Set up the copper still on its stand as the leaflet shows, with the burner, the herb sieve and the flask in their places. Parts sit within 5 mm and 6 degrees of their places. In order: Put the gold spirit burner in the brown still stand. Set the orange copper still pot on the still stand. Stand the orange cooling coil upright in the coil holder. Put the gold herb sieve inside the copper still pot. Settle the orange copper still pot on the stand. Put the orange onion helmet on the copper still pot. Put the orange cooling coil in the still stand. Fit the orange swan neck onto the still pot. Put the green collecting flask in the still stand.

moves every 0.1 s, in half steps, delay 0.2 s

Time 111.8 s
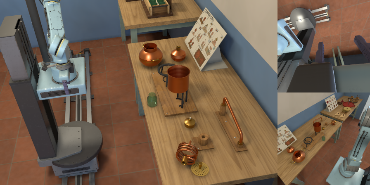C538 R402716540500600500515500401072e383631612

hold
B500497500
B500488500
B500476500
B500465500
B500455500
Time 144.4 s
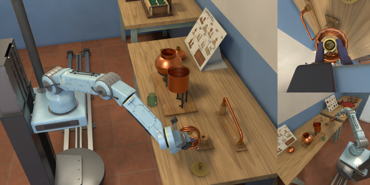C538 R546761486561564546434574484029e457696509

R515482527473480489500
R515482524473482489500
R515482524473482489500e507476530
R515482524473480489500
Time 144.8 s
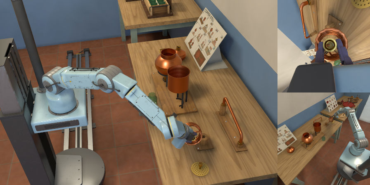C538 R550757491560569541445573459029e457691514

R513482525471480490500
R514482522471480490500
R513480525471480488500
R513484525473482489500
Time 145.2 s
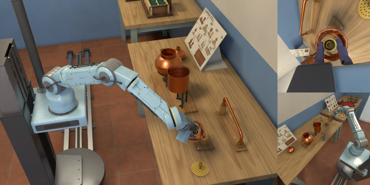C538 R553754496560572534459565436029e459686520

R516482526473480489500
R516484526473480489500
R515482524470480489500
R515480527470480489500
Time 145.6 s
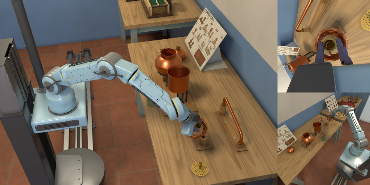C538 R556750502562574528474552419029e459682525

R516484528473482489500
R518484527473482489500
R516486526473480489500
R517488530473480489500
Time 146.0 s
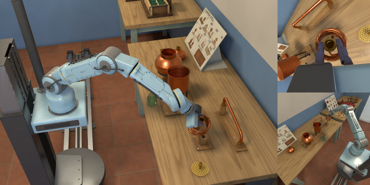C538 R560747508565574520491534406029e459678529

R517490530473480489500
R518500527470480489500
R516516526473482489500
R512530521481486493500
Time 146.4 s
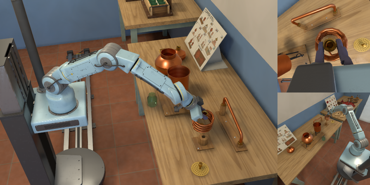C538 R564745514568572514508512401029e459676533

R506534513488492495500
R502524506493496498500
hold
hold
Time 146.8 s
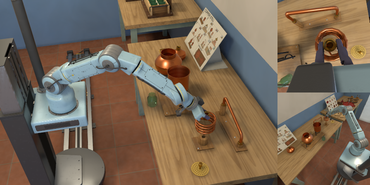C538 R566752517570571512515501401029e460678532

hold
R499510498
R497522497499500498500
R497532497
R497534497
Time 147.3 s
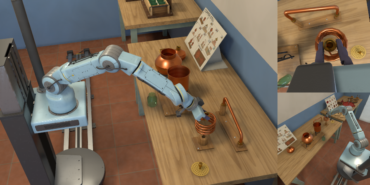C538 R566753517570571512516501401029e460680531

R500532500
R500530500
R500520500
R497516500
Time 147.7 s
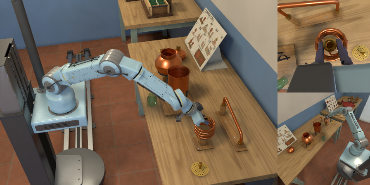C538 R565761516570571511516500401029e461684528

R500512500
R500510500
R501506502
R498502501
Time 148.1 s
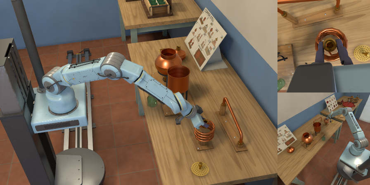C538 R565764516570570511515500401029e462686527

hold
hold
R500500500500500500500
hold
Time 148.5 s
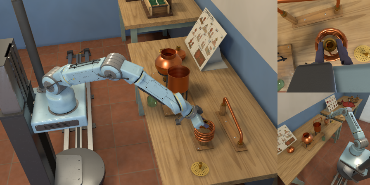C538 R565764517570570511515500401029e462685526

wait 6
R500500500500500500513
hold
hold
hold
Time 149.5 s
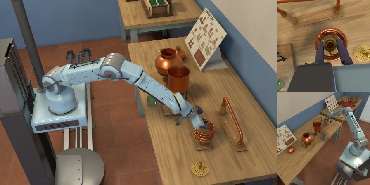C538 R565764517570570511516500401039e462685526

hold
R500500503
R498500507
R499498508
R500498503
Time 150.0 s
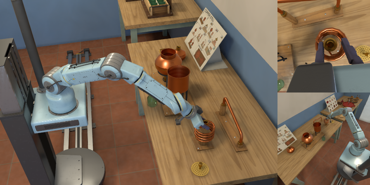C538 R565765517570570511516500401043e462685526

hold
hold
R500496500
R500476500
R499454496501502502500
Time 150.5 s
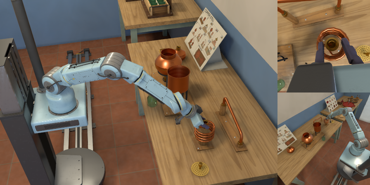C538 R565764518570570511515500401043e462685527

R496440477501506504500
R493440451501512507500
R487464422501520510500
R484500406502526514500
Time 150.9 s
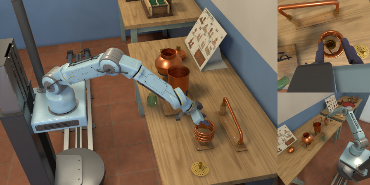C538 R565754514569572509512501401043e460679532

R485540408503530516500
R486562418502530514497
R485580426502528514500
R487584435502528514500
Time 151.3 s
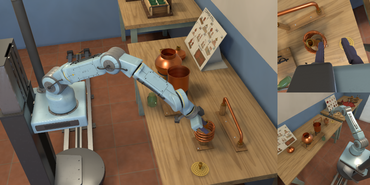C538 R561756495562578497492503400043e464686531

R488586439500528513500
R489578447499524511500
R490564457501520510500
R494546471501514507500
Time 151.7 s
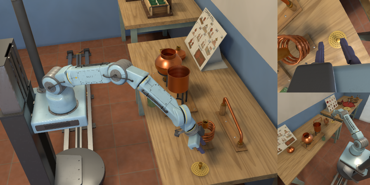C538 R559774481552584487472502404040e470701530

R496522485
hold
hold
hold
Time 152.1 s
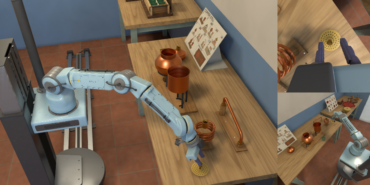C538 R557783476547586483464501407040e471708529

R500516500
R500532500498502501500
R500540497
R500534497
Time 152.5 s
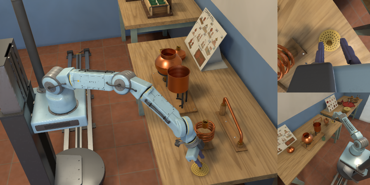C538 R557786476547587482464500407040e472710529

R498528494
R498518494
R497510497
hold
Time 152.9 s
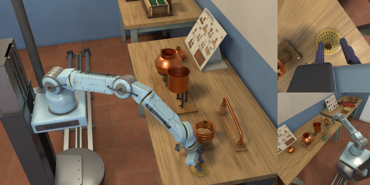C538 R557792475547587482463500407040e472715527

hold
R500498500500500500469
hold
hold
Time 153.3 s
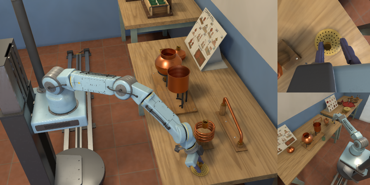C538 R557792475547587482463500407037e472715527

hold
hold
hold
hold
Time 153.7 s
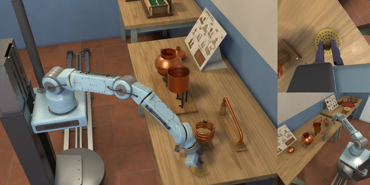C538 R557792475547587482463500407017e472715527

hold
R500476500
R497450505500498500500
R487426522500496500500
R475418539500496500500
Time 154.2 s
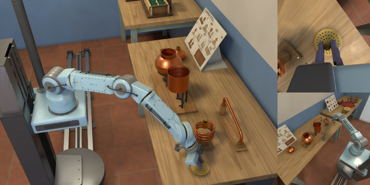C538 R557787475547586482464500407017e471711528

R466414552498494501500e480388545
R459416563500492503500e473388549
R457420564501492502500e465396545
R459422563501492502500
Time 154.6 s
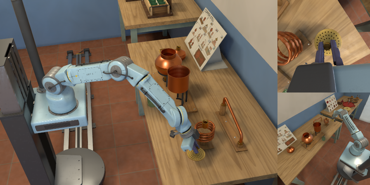C538 R550769486547587484468500405017e467687536

R459420566500492500500
R459420566500492500500
R457418564501492502500
R459418563500492503500
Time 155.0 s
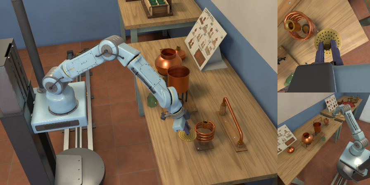C538 R541752500549586486473500404017e457667546

R460420565498492501500
R460426567500492500500
R461430575501492502500
R464438582501490502500
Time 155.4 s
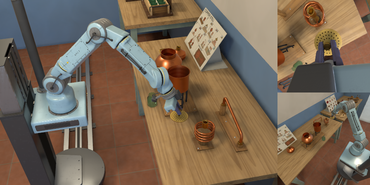C538 R532735514549587489479499402017e445652556

R468448589500490500500
R468456595500492500500
R472470604501492502500
R478482605500492503500
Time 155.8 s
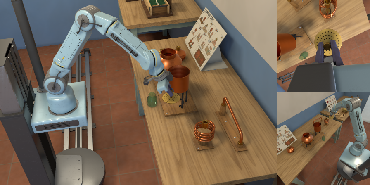C538 R524723533549587493486500401017e432642566

R482490609498492501500
R483496608500492500500
R486500608500492500500
R486500608500492500500e478496552
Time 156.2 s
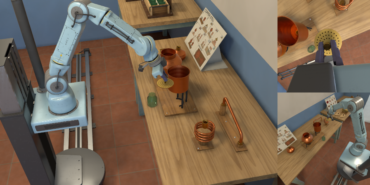C538 R520720556549587495491500400017e424638576

R488500610500492500500
R489502608500492500500
R493504607500492500500
R500504609500492500500
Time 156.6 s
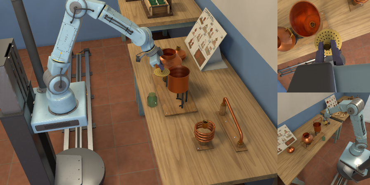C538 R517721580549587498497499400017e420638587

R506506613500492500500
R512508608500492500500
R518510605501492502500
R523512606500492500500
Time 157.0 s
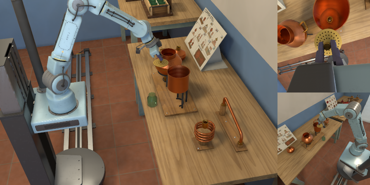C538 R518722604549587501503499400017e420641598

R527512607500492500500
R529512606500492500500
R531512602500492500500
R531514602500492500500
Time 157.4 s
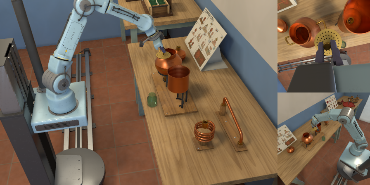C538 R524725627549587504509499400017e425649610

R530520598502492499500
R528526589502494499500e527556551
R519534560500496500500
R508536528
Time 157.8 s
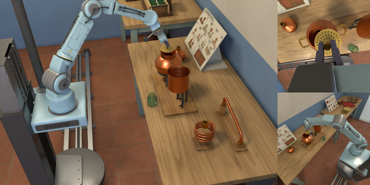C538 R530729649548587507515499401017e431660621

R502524506
hold
hold
hold
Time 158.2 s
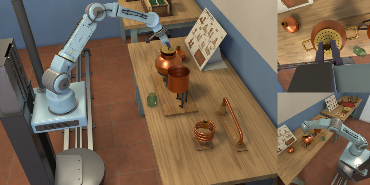C538 R531734652548587507516499401017e433664624

R500500500
hold
R500504500
R500508500
R499512498502500499500
R499512498
R499510498
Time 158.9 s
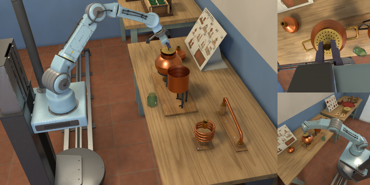C538 R531736652548587507516499401017e433665624

R500510500
R500510500502500499500
R500510500
R500510500
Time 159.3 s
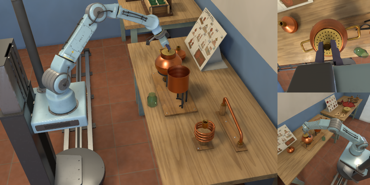C538 R531738652549587507516500401017e433665624

R500512500
R500512500
R499510498
R500510500
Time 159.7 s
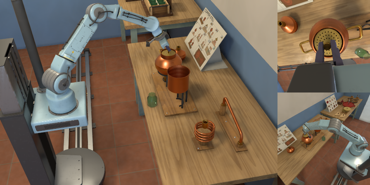C538 R531741652549587508516500401017e434666625

R500510500
R500512500
R500510500
R500506500
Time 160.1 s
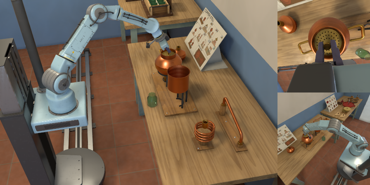C538 R531743652549587508516500401017e434667625

hold
hold
R500502500500500500514
hold
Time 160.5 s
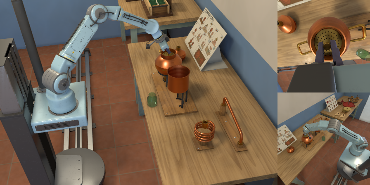C538 R531744652549587508516500401017e435667625

hold
hold
hold
R498498504
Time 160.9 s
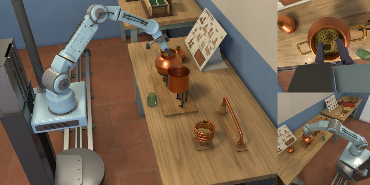C538 R531744652549587508515500401031e435667625

R498496507
hold
hold
hold
hold
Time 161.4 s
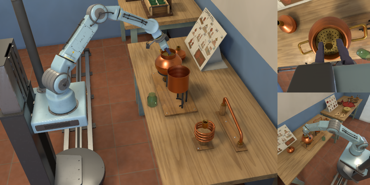C538 R531744653549587508516500401031e434667626

R500480500
R500462503500498503497
R496460514498496510500
R492472525497492518495
R488488536495490525500
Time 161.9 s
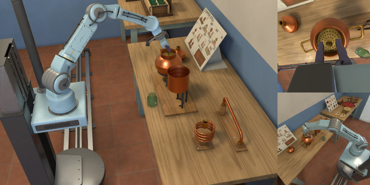C538 R530738654546588508517500401028e434666624

R488502536495488528500
R489524530494490524500
R493538519496494517500
R495546509499496508500
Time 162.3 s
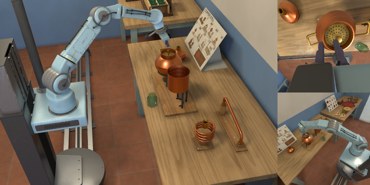C538 R528738661529595507524500403023e440672625

R500546500500498503497
R500534494
R502524493
hold
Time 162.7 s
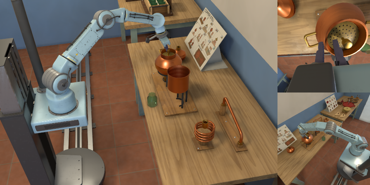C538 R527747662525597507526500404020e443676626

hold
hold
R500500500500500500480
hold
hold
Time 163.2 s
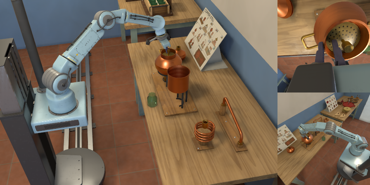C538 R527748661525597507526500403020e443677626

hold
hold
hold
hold
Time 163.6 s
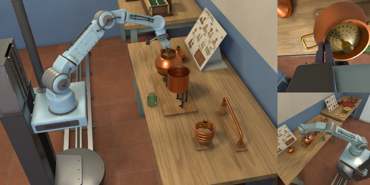C538 R527748661525597507526500403004e443677626

hold
R503496500496504498500
R503492500493508498500
R507490499493514498500
R507488499496516498500
R504490499499510498500
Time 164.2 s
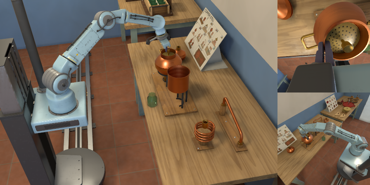C538 R528748662525597504522498402004e443678628

R500492500499504498500
R497488500
hold
R499492498496498498500
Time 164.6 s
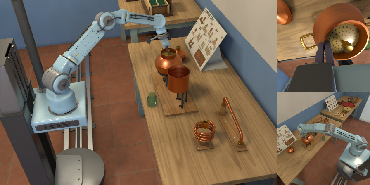C538 R529748662526597502515498401004e443679628

R499496498494496500500
R497496500494494500500
R498498501
R499502498496498498500
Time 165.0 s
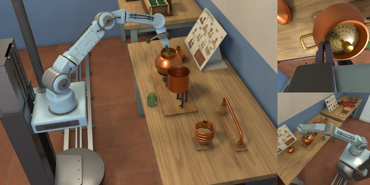C538 R529747662526597501517496402004e443679629

R499504498
R499500498
hold
R500498497
